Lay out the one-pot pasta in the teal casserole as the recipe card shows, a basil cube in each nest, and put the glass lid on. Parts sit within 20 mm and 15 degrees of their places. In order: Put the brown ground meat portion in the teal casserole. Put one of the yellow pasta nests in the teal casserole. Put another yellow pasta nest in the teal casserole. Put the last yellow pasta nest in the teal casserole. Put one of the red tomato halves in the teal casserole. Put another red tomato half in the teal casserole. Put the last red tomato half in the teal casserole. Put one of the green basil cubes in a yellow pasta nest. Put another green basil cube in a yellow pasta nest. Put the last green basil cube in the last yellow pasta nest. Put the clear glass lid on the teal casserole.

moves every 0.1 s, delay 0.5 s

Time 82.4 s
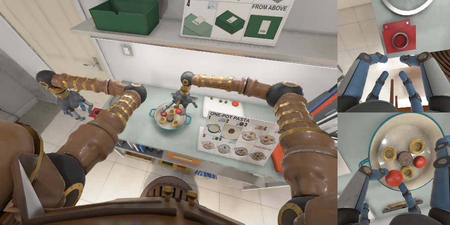C554 R520676384490599497474500597048t500467680i637500665m500534680r363500664e613583330 L357660367500600500594500535054t500537679i536500679m500464679r464500679e459605355

hold
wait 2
R500512499500500499500
R500526499
R501532498
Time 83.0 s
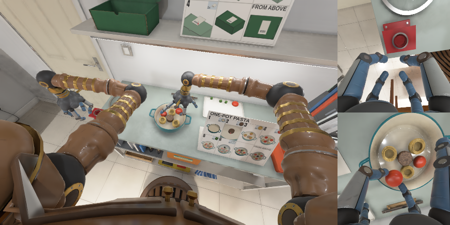C554 R520676384489599497474500597048t500467680i637500665m500534680r363500664e613583329 L357660367500600500594500535054t500537679i536500679m500464679r464500679e459605355

R501531498e493518499
R501525498e495512499
R501519499
R501513499
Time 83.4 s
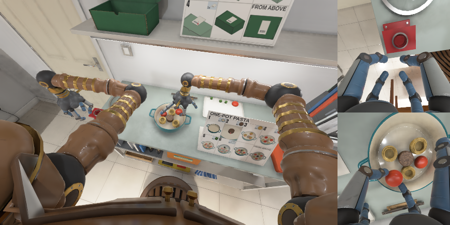C554 R520680384490599497474501597048t500467680i637500665m500534680r363500664e612585330 L357660367500600500594500535054t500537679i536500679m500464679r464500679e459605356

R500508498
R500503498
R501500499
hold
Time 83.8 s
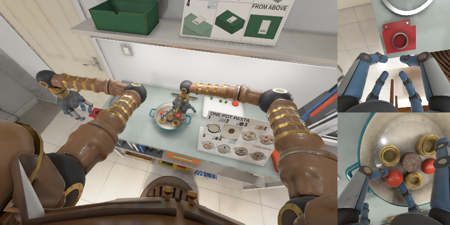C554 R520692383490599497474501597048t500467680i637500665m500534680r363500664e610592329 L357660367500600500594500535054t500537679i536500679m500464679r464500679e459605355

hold
Rt500502499m500498499
Rt500499500m500499500
Rm500501500
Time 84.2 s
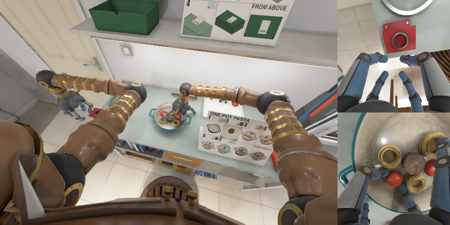C554 R520696383490599497474501597048t500467680i637500665m500534680r363500664e609594329 L357660367500600500594500535054t500537679i536500679m500464679r464500679e459605355

Rt500498500m500502500
Rt500498500m500503500
Rt500497500m500503500
Rt500496499i504500497m500504499r496500497
Ri506500495r494500495
Ri506500494m500501499r493500495
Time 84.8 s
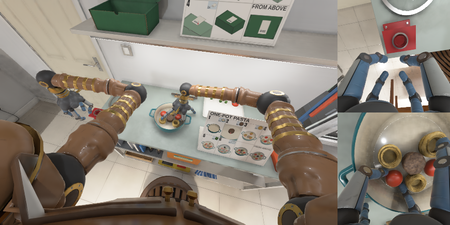C554 R520696384490599497474500597050t500465680i637500665m500535680r363500664e609594329 L357660367500600500594500535054t500537679i536500679m500464679r464500679e459605355

Ri505500496r495500496
R501492499i504500497
R501479499t500501500r499500499
R504466501500499500500e505482503
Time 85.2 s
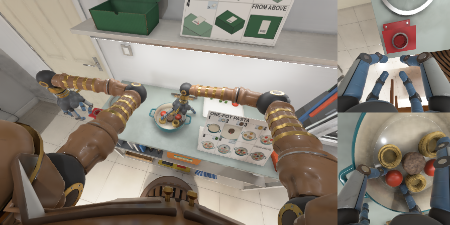C554 R520696384490599497474500597058t500461679i639500663m500539679r361500663e609594329 L357660367500600500594500535054t500537679i536500679m500464679r464500679e459605355

R510458503500498501500e509477502
R521461509499496501500i501500499
R535474516499494502500
R544487518498493503500
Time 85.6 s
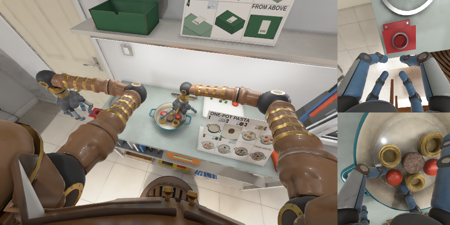C554 R520693384490599497474500597059t500460679i646500658m500539679r355500658e609594328 L357660367500600500594500535054t500537679i536500679m500464679r464500679e459605355

R549495519498493503500e518499489
R549499516499492503500e517499489
R550500512499492503500e516503488
R550500508499492503500e515504488
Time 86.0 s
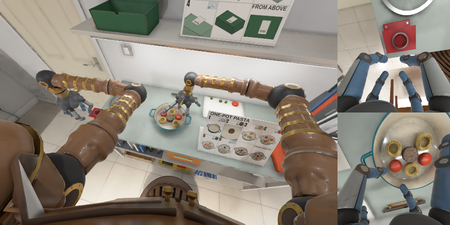C554 R527677387489599496469500595058t500461679i645500659m500539679r355500658e615584328 L357660367500600500594500535054t500537679i536500679m500464679r464500679e459605356

R550499506499492503500e514502489
R551499506499492502500e511502491
R552499505498492502500e508503493
R551500504498492502500e506501495
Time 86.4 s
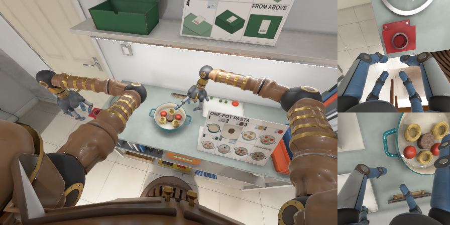C554 R548675394485599493458500591058t500461679i645500659m500539679r354500658e624583322 L357660367500600500594500535054t500537679i536500679m500464679r464500679e459604355

R551500503498492502500
R550499503498492502500
R551499503498492502500
R550500502498492502500e496498504
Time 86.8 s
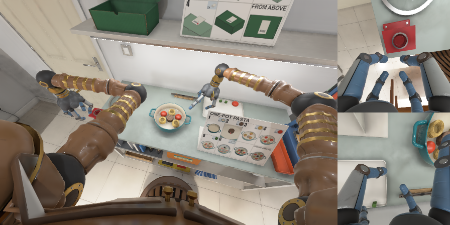C554 R567675397482598489448500585058t500461679i645500659m500539679r354500658e632584316 L357660367500600500594500535054t500537679i536500679m500464679r464500679e459605356

R550500501498492501500
R549499502498492501500
R548499502498492501500
R543500501498493501500
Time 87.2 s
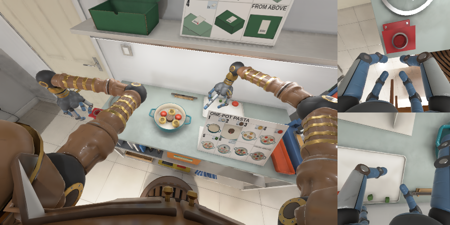C554 R593675399479596483436500577058t500461679i645500659m500539679r354500658e636585312 L357660367500600500594500535054t500537679i536500679m500464679r464500679e458604356

R533500500499495500500
R520499499500496499500
R508498499
R500499499500500499500
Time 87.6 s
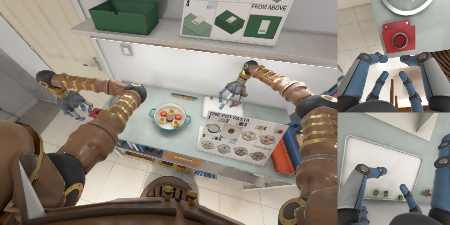C554 R615675400477595477427499568058t500461679i645500659m500539679r354500658e635585313 L357660367500600500594500535054t500537679i536500679m500464679r464500679e458605356

hold
hold
R496507495e495502504
R494516492
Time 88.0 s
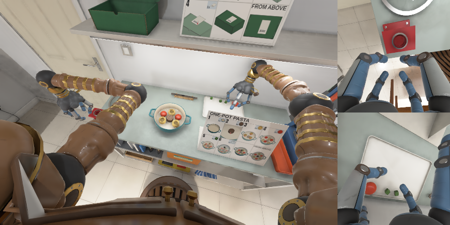C554 R628675400478594474422499562058t500461679i645500659m500539679r354500658e631585316 L357660367500600500594500535054t500537679i536500679m500464679r464500679e458605355

R494520493
R496519494
R496513489
R496507482
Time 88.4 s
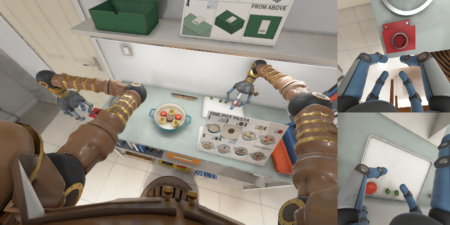C554 R628675400478594474422500563058t500461679i645500659m500539679r354500658e630585317 L357660367500600500594500535054t500537679i536500679m500464679r464500679e458605355

R497502478
R497499476500500500500e516499485
R497499477
R497498481
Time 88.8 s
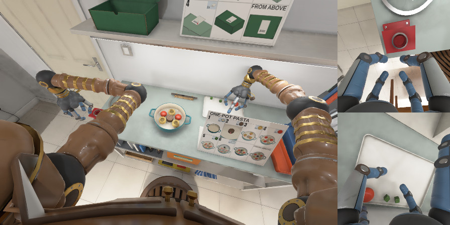C554 R626684397478594473422500563058t500461679i645500659m500539679r354500658e630589315 L357660367500600500594500535054t500537679i536500679m500464679r464500679e458605355

R498491489
R499483497
R499478500
R499478500
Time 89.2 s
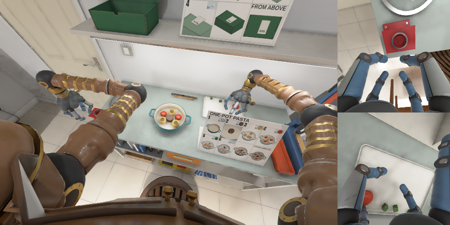C554 R624686388479594474422500563058t500461679i645500659m500539679r354500657e639590307 L357660367500600500594500535054t500537679i536500679m500464679r464500679e458605356

R500485499
hold
R499499499
hold
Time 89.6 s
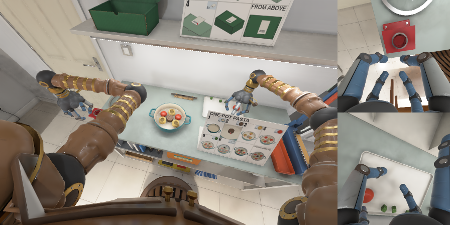C554 R624681385479594474422500563058t500461679i645500659m500539679r354500658e644588302 L357660367500600500594500535054t500537679i536500679m500464679r464500679e458605356

hold
hold
hold
R498499498
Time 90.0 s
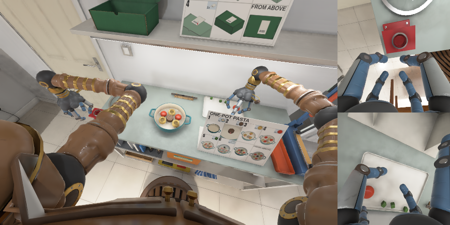C554 R624677385479594474422500563058t500461679i645500659m500539679r354500658e645586301 L357660367500600500594500535054t500537679i536500679m500464679r464500679e458605356

Re496499506
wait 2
R499499499
R504500503502504499500t500498500m500502500
R512502510505510496500
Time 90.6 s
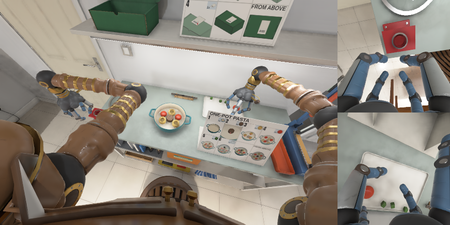C554 R624677385479594473422500563058t500461679i645500659m500539679r354500658e645586301 L357660367500600500594500535054t500537679i536500679m500464679r464500679e458605356

R520504517507517493500t500498500
R525505523508522490500e499499501
R528506526509524489500e498497504
R528507527508525488500e494497507
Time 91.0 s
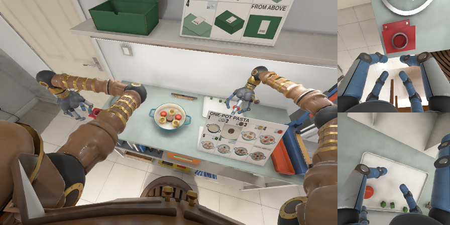C554 R624677385479594473422500563058t500461679i645500659m500539679r354500658e645585301 L357660367500600500594500535054t500537679i536500679m500464679r464500679e458605356

R525505524507522488500
R519503519505517490500
R512502511504511493500
R505500504
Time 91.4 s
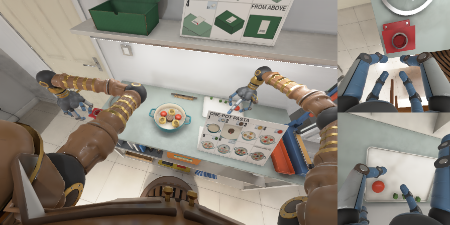C554 R632679393483598486439501579062t500459679i645500659m500541679r354500658e646585300 L357660368500600500594500535054t500537679i536500679m500464679r464500679e458605356

R501498499501501499500
hold
hold
R500512501
